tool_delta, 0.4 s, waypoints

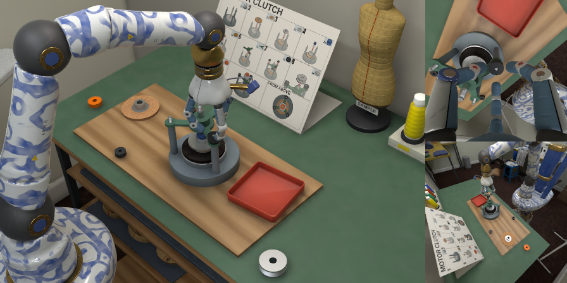R -48 896 1075, 0 100 1, -61 0 -79, 38, tips 0 -27 147, 23 13 147, -23 13 147. Base. Camera 1872, -4 66 75, 100 5 0

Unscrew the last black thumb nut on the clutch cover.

R500500520500500514495t500504500i496498500m503498500 B500500500
